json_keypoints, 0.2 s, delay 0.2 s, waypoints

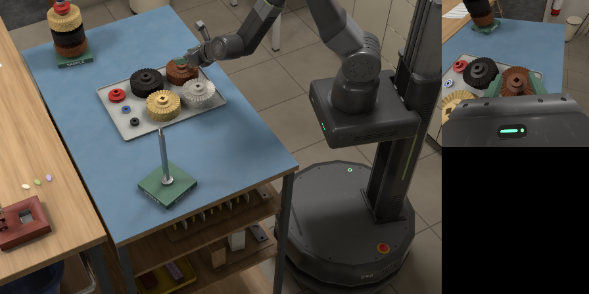R 578 -227 100, 52 -63 -58, -77 -64 0, 56. Base. Camera 730 1383 1428, -11 -66 -74, -98 18 -2
{"arm": {"points": [515.7, -152.0, 168.7, 607.9, -203.1, 99.9, 549.0, -251.9, 99.6]}, "base": [0.0, 0.0, 0.000]}

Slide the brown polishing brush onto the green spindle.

{"arm": {"points": [516.2, -153.4, 164.4, 608.6, -204.4, 95.6, 549.8, -253.3, 95.4]}, "base": [-0.5, 0.5, 0.000]}
